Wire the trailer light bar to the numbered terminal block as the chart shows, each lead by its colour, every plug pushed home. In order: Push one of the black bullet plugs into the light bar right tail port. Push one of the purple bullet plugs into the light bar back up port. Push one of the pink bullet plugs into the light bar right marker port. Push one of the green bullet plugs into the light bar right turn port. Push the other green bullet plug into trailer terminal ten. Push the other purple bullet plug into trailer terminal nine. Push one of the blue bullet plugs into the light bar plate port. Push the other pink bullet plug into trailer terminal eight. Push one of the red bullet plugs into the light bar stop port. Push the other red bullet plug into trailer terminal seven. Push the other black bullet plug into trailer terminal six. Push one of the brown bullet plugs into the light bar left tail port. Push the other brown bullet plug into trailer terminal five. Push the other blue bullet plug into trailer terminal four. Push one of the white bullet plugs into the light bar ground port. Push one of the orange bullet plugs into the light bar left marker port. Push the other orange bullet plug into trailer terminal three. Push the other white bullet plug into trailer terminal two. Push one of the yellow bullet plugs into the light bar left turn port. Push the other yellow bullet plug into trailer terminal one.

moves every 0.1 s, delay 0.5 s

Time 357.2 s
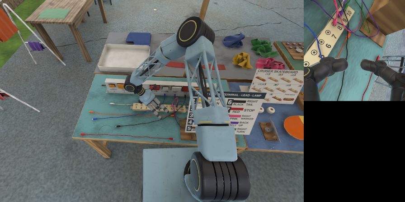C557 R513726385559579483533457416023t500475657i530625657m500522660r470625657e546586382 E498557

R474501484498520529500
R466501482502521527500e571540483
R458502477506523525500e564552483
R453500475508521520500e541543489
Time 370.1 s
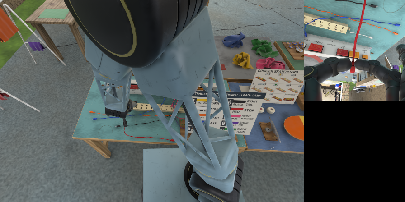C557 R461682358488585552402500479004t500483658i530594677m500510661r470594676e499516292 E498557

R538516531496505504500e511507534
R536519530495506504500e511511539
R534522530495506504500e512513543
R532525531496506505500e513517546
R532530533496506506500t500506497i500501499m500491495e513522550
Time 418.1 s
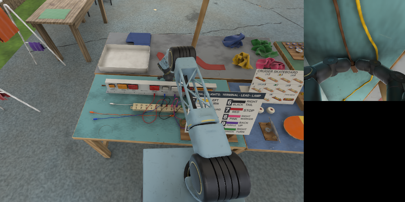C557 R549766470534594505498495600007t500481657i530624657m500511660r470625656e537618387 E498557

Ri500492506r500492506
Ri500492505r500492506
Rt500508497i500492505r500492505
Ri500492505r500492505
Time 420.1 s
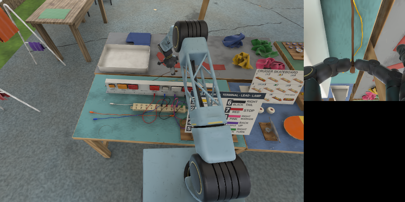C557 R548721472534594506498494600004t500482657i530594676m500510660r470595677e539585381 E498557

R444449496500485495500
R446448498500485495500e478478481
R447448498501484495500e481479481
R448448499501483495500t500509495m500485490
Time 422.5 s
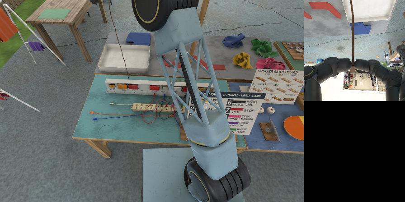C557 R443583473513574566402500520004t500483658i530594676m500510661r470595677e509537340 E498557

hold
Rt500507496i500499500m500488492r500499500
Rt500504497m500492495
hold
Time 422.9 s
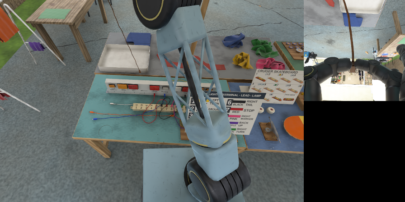C557 R439558472504571570400500506004t500483658i530594676m500510661r470595677e510535338 E498557

Ri500501500
hold
hold
hold
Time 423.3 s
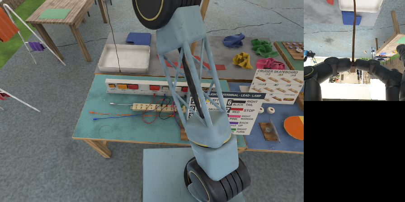C557 R439555472503571571400500504004t500483658i530594676m500510661r470594677e510535338 E498557

R500499500
hold
hold
hold
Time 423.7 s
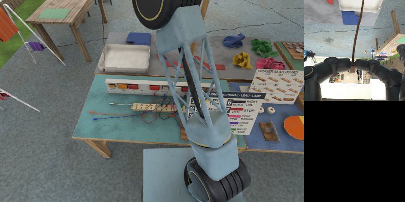C557 R439555472503571571400500505004t500482658i530595676m500510661r470594677e510534337 E498557

hold
hold
hold
hold
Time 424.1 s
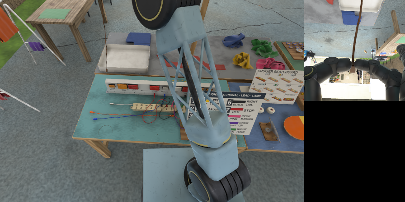C557 R439555472503571571400500505004t500482658i530594676m500510661r470594677e510535338 E498557

hold
hold
hold
hold
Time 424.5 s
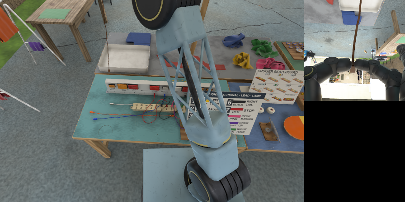C557 R439555472503571571400500505004t500482658i530594676m500510661r470594677e510535338 E498557

hold
hold
hold
hold
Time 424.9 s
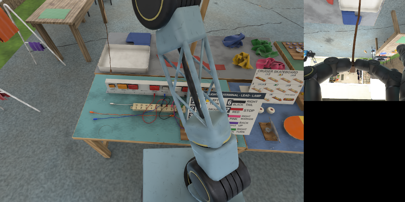C557 R439555472503571571400500505004t500482658i530594676m500510661r470594677e510535338 E498557

hold
hold
hold
hold
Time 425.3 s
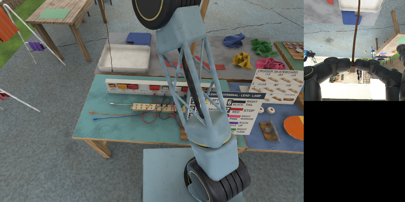C557 R439555472503571571400500505004t500482658i530594676m500510661r470594677e510535338 E498557

hold
hold
hold
hold
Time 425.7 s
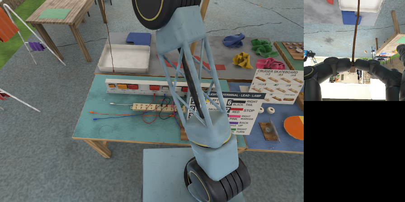C557 R439555472503571571400500505004t500482658i530594676m500510661r470594677e510535338 E498557

hold
hold
hold
hold
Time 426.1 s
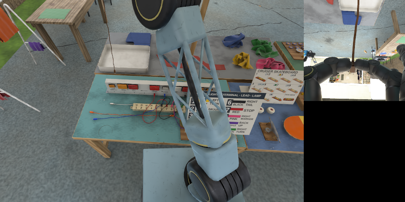C557 R439555472503571571400500505004t500482658i530594676m500510661r470594677e510535338 E498557

hold
hold
hold
hold
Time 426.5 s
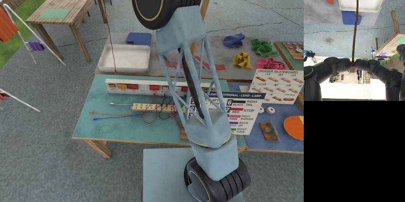C557 R439555472503571571400500505004t500482658i530594676m500510661r470594677e510535338 E498557

R500495499
R500491499
R499489496
R498491494
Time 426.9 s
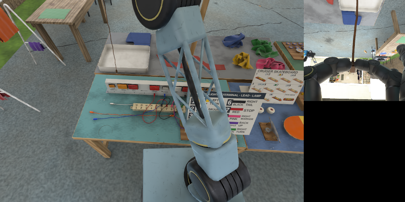C557 R439555472503571571400500505004t500482658i530594676m500510661r470594677e510535338 E498557

R495493489499500500500
R492494484498500500500
R488495478497500500500
R484495471497500500500
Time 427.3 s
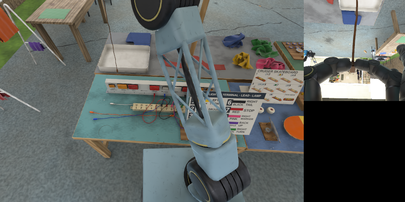C557 R439553471503571571400500504004t500482658i530594676m500510661r470594677e509535338 E498557

R480496464497501500500
R478496457496501500500
R474497451495500500500t500506497r500501500
R471498446494500500500m500490494
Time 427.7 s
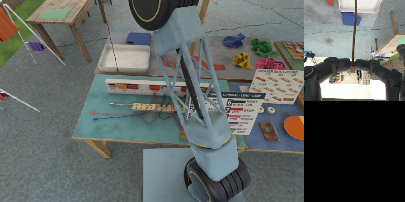C557 R436550467503572569400500504004t500482658i530594676m500510661r470594677e508534336 E498557

R468499440493500501500t500507496m500489493e493491482
R465500436493500501500t500508495m500487492
R465503434493500500500t500509495m500486491
R464506433492500500500t500510494m500484490
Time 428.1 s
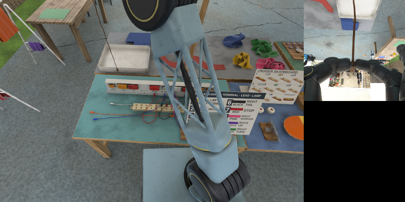C557 R428549452503575566400500505004t500482658i530594676m500510661r470594677e506531330 E498557

R463511433492500500500
R464516435492500500500
R466521439493500500500
R468523442494500500500
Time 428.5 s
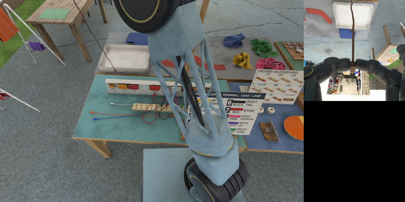C557 R415549427503580560400500505004t500482658i530594676m500510661r470595677e504526321 E498557

R472525448494501500500
R475527454494501501500
R479530461495500501500
R483533467496499500500
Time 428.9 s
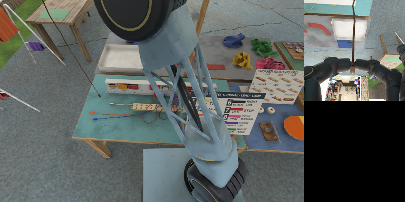C557 R401554401503585552400500505004t500482658i530594676m500510661r470595677e499524313 E498557

R487530474497500500500e498501499
R490527481
R493525488498500501500t500509495m500486491
R496526491t500506496i500499500m500490494r500499500
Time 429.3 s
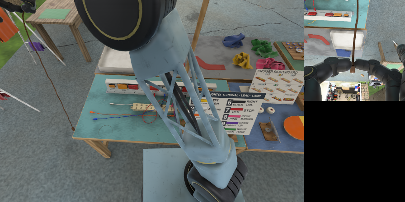C557 R390564380503589546400500506004t500482658i530594676m500510661r470595677e495524308 E498557

R498526494t500505497m500492495
R499527498499500500500t500506496m500490494
R500530500t500505497m500492495
R501535500499499500500i500501500
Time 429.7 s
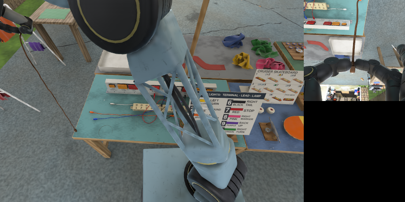C557 R385576371503590544400500506004t500482658i530594676m500510661r470595677e493524306 E498557

R505546500496497498500
R512555499491494497500t500506497m500491495r500501500
R525557500484490501500t500507496m500490494e522493510
R537550498479487508500t500508495m500487492e537482501
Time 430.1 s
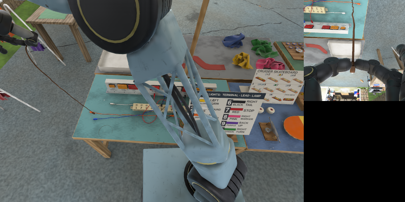C557 R384587369503590543400500506004t500482658i530593677m500510661r470594677e493524307 E498557

R545538497480488514500t500509495m500486491e545476494
R544532497482491517500t500510494m500484490e544478493
R539531499484493518500e540482496
R535531501487496518500e535486496
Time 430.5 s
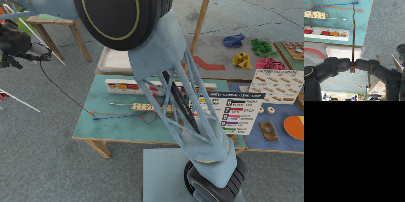C557 R386607368503593535400503500004t500482658i530594676m500510661r470594676e494525310 E498557

R534528501491499518500e530489495
R532526500493501518500e527491497
R530527500495503517500e524493500
R527527502499505514500
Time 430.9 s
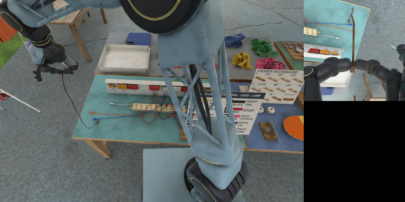C557 R402624366482598510402484486004t500483658i530594676m500510661r470595677e508518309 E498557

R526527501502506511500
R525525499503506509500t500509495m500486491
R524525499504506508500t500510494m500484490e520500509
R521523501505506504500t500509495m500487492e514500507
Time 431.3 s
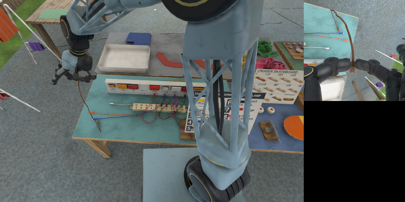C557 R414635366459591498409459488004t500483658i530594677m500510661r470595677e520513307 E498557

R518520500505506501500t500506497i500499500m500491495r500499500e509501505
R515517499506505499500t500505497m500492495e506501504
R515518499506505499500e505502506
R515519500506505499500i500501500e508504511
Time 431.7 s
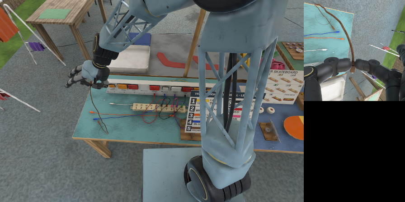C557 R424646366446584504416446494004t500483658i530594677m500510661r470595677e529512309 E498557

R516520501506505498500r500501500e511506517
R519526504508505494500e501507515
R522533507510506489500e487508513
R522538508510507486500e476511514
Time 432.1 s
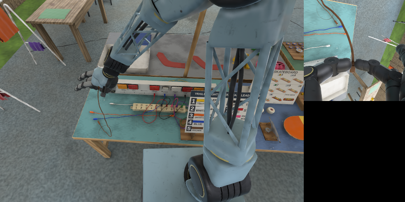C557 R431654366445582514416445496004t500483658i530593677m500510661r470593677e534512312 E498557

R522542513509507483500t500506496m500490494e471516520
R521544518508506482500t500507496m500489493e468522527
R520548524506506482500t500509495m500487492e466529534
R518553531503508486500m500485491e469536540
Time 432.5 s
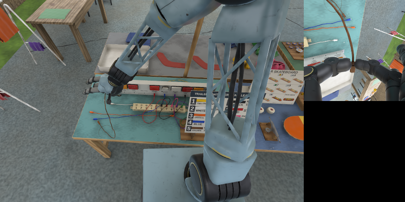C557 R438663368451583526414450497004t500483658i530594677m500510661r470595677e537514317 E498557

R517557536500507491500t500510494m500484490e471540542
R516559540499504495500e481544545
R514558540
R512559540501501500500
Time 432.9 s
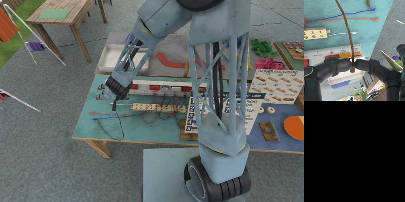C557 R448680374473588539405470500004t500483658i530594677m500510661r470595677e527520326 E498557

R510559540
R508560540e505558547
R506560540e506559543
R506560541e506560538
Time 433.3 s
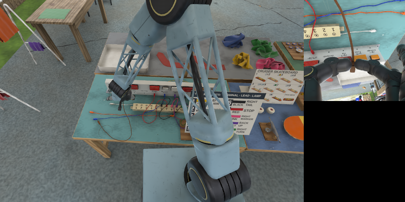C557 R455703388486590541402482507004t500483658i530594677m500510661r470595677e517535342 E498557

R505559540e503560532
R505558539e504559528
R504552536e503554523
R503542530e501543516
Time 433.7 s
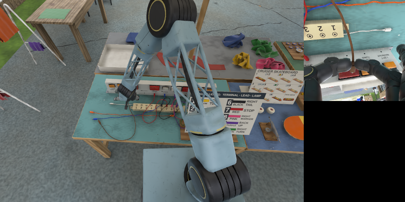C557 R458726404487590541402482508004t500483658i530594677m500510661r470595677e516557361 E498557

R501527521e501529510
R499512510e502515505
Re503505502
R500499501t500508496m500488493r500499500
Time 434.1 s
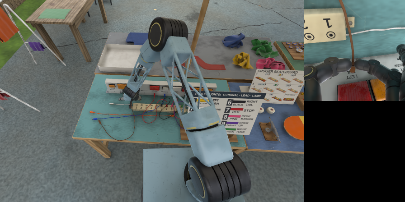C557 R460750419487590541402482508004t500483658i530594677m500510661r470595677e517580374 E498557

Rt500505497i500499500m500493496
R500500501500499500500
R500498504500498498500
R501496507500496496500i500501500r500501500
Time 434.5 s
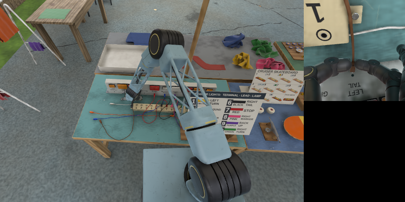C557 R461760426486590541402482507004t500483658i530594677m500510661r470595677e516593378 E498557

R500497508m500492495
R500500506
R501502505
R501502505
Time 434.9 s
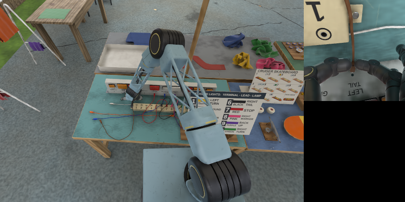C557 R461760426486590541402482507004t500483658i530593677m500510661r470593677e517593378 E498557

hold
hold
hold
R500500502
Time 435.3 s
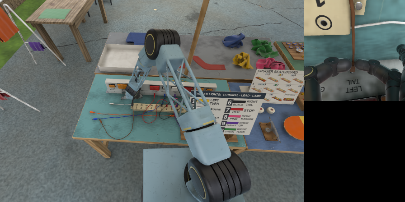C557 R461759429488590541401485503004t500483658i530595677m500510661r470595677e512591376 E498557

R500500504
R500500506
R500499506t500506497m500490494
R500499507t500507496m500488493
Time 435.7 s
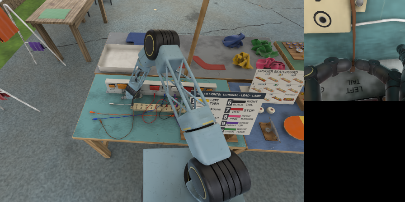C557 R461759430488590541401485504004t500483658i530594677m500510661r470594677e511592376 E498557

Rt500508495m500487492
R501500507501499500500t500509495m500486491
R501500507501496500500t500510494m500484490r500501499
R502501507501494500500
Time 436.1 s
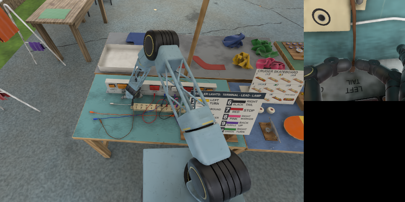C557 R461759431487590541401485503004t500483657i530594677m500510661r470594677e511592376 E498557

R502501507501492500500
R501501507501493500500t500510495m500483489
R501500507501496500500
R500499507
